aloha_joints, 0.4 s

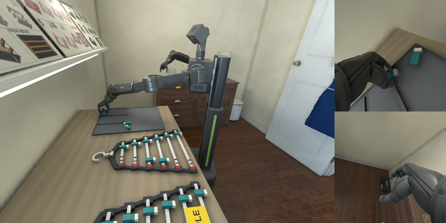R joints 112 104 -93 134 73 -81 44, 379 -412 223, 0 0 -100, 96 -26 0, 36, tips 13 6 105, 12 72 106, 5 36 62, -8 34 56, -18 33 50. L joints 82 28 -101 49 66 -46 49, 721 265 26, -1 0 -100, -97 -23 1, 15, tips 12 -20 104, 13 -60 106, 5 -36 63, -8 -34 56, -18 -33 50. Torso joints 689. Base. Camera 161 1213 523, 9 -90 -42, -99 -12 4
[1.427, 0.488, -1.765, 0.855, 1.154, -0.801, 0.860, 0.19, 0.012, -0.020, 0.104, 0.013, -0.060, 0.106, 0.005, -0.036, 0.063, -0.008, -0.034, 0.056, -0.018, -0.033, 0.050, 1.956, 1.820, -1.616, 2.333, 1.272, -1.407, 0.772, 0.44, 0.013, 0.006, 0.105, 0.012, 0.072, 0.106, 0.005, 0.036, 0.062, -0.008, 0.034, 0.056, -0.018, 0.033, 0.050, 0.689, 0.000, 0.000, 0.000]

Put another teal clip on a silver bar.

[1.421, 0.490, -1.763, 0.857, 1.150, -0.799, 0.861, 0.19, 0.013, -0.020, 0.104, 0.013, -0.059, 0.106, 0.005, -0.037, 0.062, -0.009, -0.034, 0.055, -0.018, -0.033, 0.050, 1.956, 1.819, -1.616, 2.333, 1.272, -1.408, 0.772, 0.45, 0.013, 0.006, 0.105, 0.012, 0.072, 0.106, 0.005, 0.036, 0.062, -0.008, 0.034, 0.056, -0.018, 0.033, 0.049, 0.689, 0.000, 0.000, 0.000]
